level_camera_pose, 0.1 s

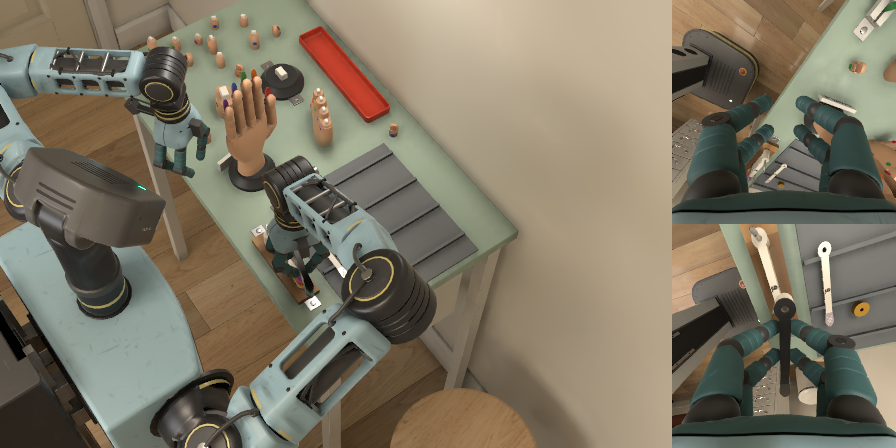R -71 1349 775, 0 100 -1, 94 0 33, 6, tips 18 -10 131, 19 12 131, -19 12 131, -19 -11 131. L -271 1327 968, 1 100 0, 38 0 92, 23, tips 19 20 131, 19 -20 131, -19 -20 131, -19 19 131. Base. Camera 2227, 0 85 53, 100 1 0
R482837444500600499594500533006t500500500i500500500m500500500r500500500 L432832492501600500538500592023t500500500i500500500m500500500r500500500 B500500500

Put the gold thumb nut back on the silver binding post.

R477837451500600500588500548000t500503499i500494498m500494498r500505498 L430832494501600500535500594023m500501500
